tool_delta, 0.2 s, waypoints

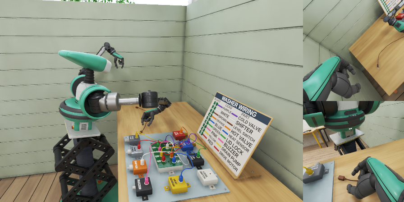R -41 548 1127, -26 70 -66, -94 -1 35, 15, tips 15 26 124, 15 68 125, 6 43 74, -10 40 66, -22 40 59. L -298 214 1646, 0 100 -1, -100 0 2, 16, tips 15 -25 124, 16 -68 125, 7 -43 74, -10 -40 65, -21 -39 60. Base. Camera 594, 0 32 95, 100 0 0

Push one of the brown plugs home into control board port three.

R499500499500500500499t500500500i500500500m500500500r500500500l500500499 L500500500500500500499t500499500i500500500m500500500r500500500l500500500 B500500500
